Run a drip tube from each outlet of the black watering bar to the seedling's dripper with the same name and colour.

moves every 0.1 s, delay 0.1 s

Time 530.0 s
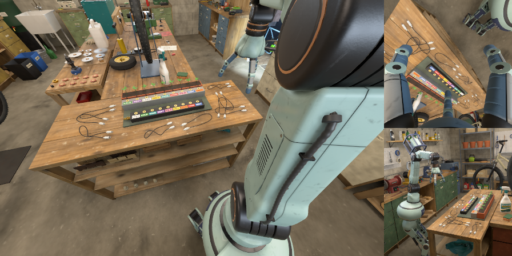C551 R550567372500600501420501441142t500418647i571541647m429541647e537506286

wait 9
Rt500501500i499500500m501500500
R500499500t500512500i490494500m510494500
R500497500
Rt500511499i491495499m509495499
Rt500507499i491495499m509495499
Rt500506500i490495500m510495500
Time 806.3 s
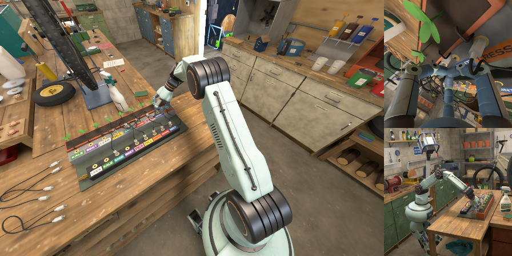C551 R447632396441577476562524425000t500491633i506503630m493506633e511548337

Rt500512491i489494491m515489486
Rt500513491
hold
R499502501
R499501501
R499500501497499499500
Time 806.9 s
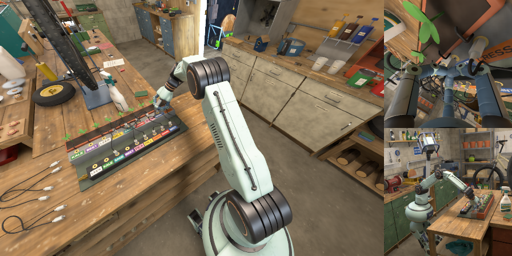C551 R447631397441577476562523425000t500492633i506503630m493507633e511548337

R499500500495499499500
R499502500
R500505500
R500506500
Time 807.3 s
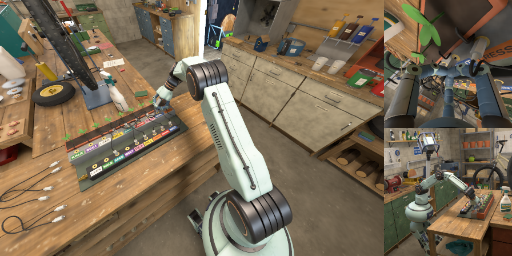C551 R447631397442577472563520425000t500492633i506503630m493507633e511550338

hold
hold
hold
R499502499
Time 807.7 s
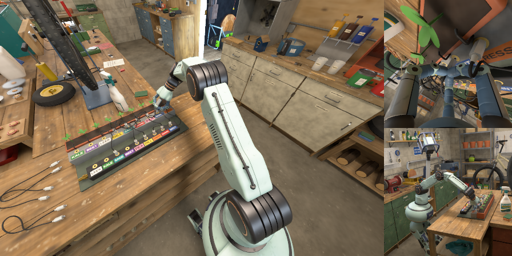C551 R447632397442577472563520425000t500492633i506503630m493507633e511551339

R499500499499500500500
R499499498
R499502498
R499505499
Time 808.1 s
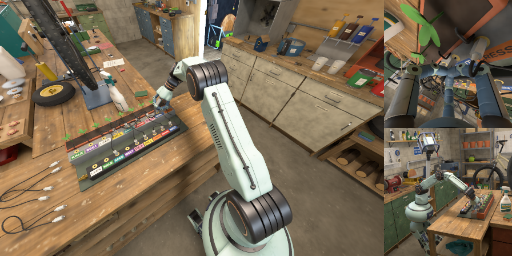C551 R447631396442577472563520424000t500492633i506503630m493507633e511550338

R499506500
R500506500
hold
hold
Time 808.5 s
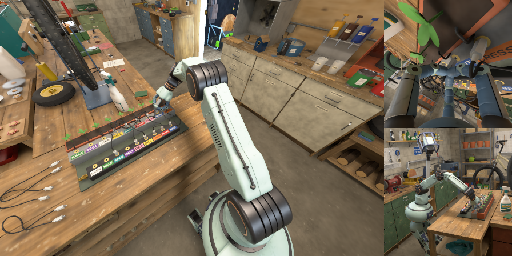C551 R446632396442576472563520425000t500492633i506503630m493507633e511551339

hold
R499508500499500500500
R499510500498500501500
R500513500497500501500
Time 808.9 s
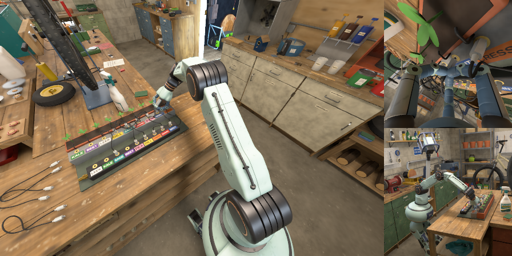C551 R446632397441576472562520424000t500492633i506503630m493507633e511551340

R501517501496500501500
R500520501
R500523500
R500523500
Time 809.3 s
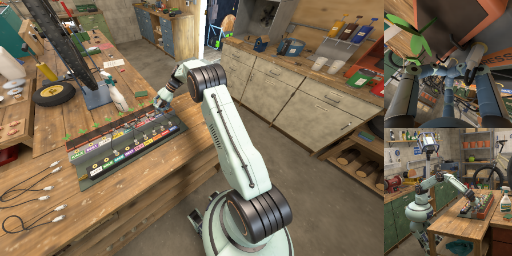C551 R446634397440574470562519424001t500491633i506503629m493507633e511554341

R500525500
R500526501
R500524501
R498503504499500500500
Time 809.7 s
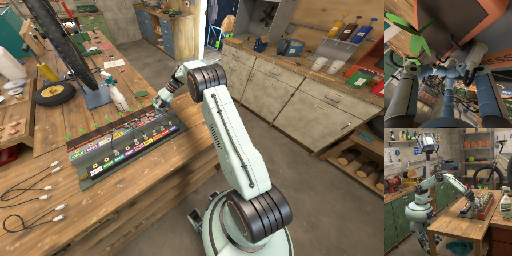C551 R446634398439574471561521424001t500491632i506503628m493506633e511554342

hold
hold
hold
hold
